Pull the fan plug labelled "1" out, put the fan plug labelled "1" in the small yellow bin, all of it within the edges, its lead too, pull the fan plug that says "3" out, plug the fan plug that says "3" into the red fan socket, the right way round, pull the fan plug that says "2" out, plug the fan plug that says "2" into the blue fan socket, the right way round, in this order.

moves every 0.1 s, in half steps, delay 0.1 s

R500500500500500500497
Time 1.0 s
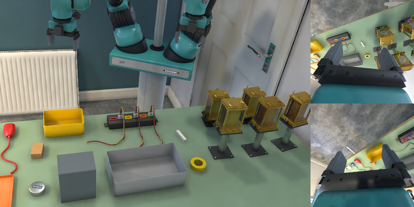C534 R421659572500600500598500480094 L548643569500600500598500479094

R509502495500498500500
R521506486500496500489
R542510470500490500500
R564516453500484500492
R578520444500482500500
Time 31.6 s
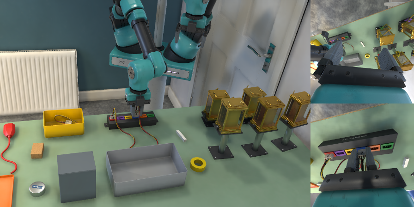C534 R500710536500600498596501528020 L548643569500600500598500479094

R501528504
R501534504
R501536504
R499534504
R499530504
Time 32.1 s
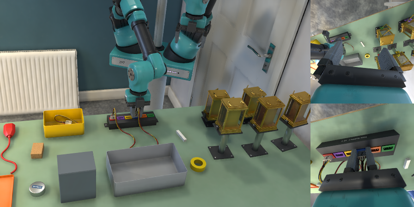C534 R500712535500600497596501528020 L548642569500600500598500479094

R501516504
R501506502
R501500502502500499500
R501494502
hold
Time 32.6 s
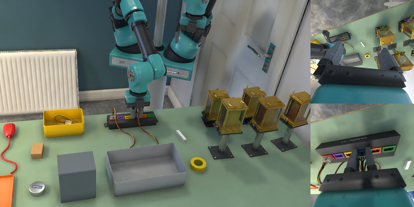C534 R500713535500600497596501528020 L548643569500600500598500479094

R503492501
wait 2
R501496502502500499514
R501496502502500499516
R500488500
R500472500500500500506
R500446500
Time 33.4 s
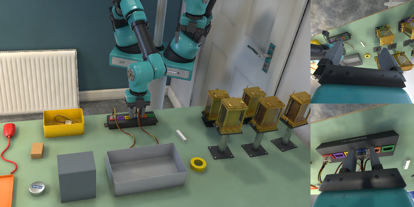C534 R500711536500600498596500528036 L548643569500600500598500479094

R500422500500500500508
R499410503
R496410512500500500516
R491420529
R488430543500500500513
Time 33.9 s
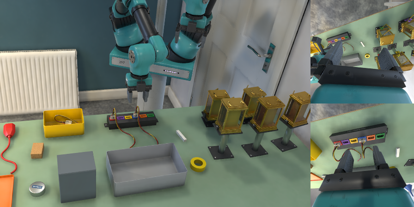C534 R500691537501600498596500528057 L548643569500600500598500479094

R488452538
R491472527
R496490512
hold
R500500500
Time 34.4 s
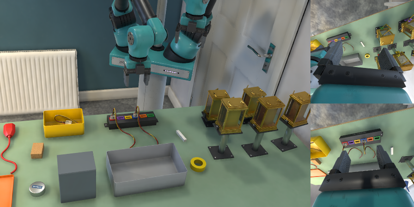C534 R498679545501600497596500528070 L548643569500600500598500479094

hold
hold
hold
hold
hold
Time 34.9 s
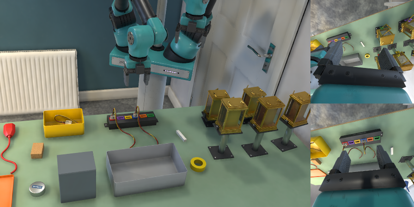C534 R498679545501600498596500528070 L548643569500600500598500479094

hold
hold
hold
hold
hold
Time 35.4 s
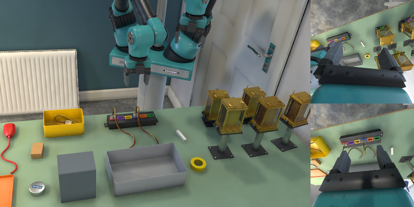C534 R498679545501600498596500528070 L548643569500600500598500479094

done
